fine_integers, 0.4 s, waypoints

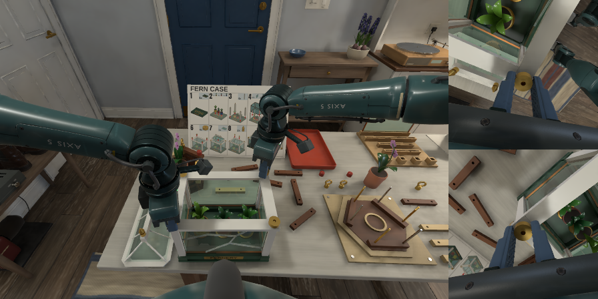R 503 -113 209, -1 -1 -100, -89 46 1, 24. L 353 116 208, -2 2 -100, -97 -23 2, 23. Base. Head 0 42. Camera 113 0 634, 74 0 -67, 0 -100 0
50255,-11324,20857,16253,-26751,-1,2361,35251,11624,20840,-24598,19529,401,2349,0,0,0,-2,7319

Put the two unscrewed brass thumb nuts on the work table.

50245,-11331,21064,26274,-17076,-185,1584,35236,11589,20934,-30426,6891,327,1577,-9,-18,-1,13,7318
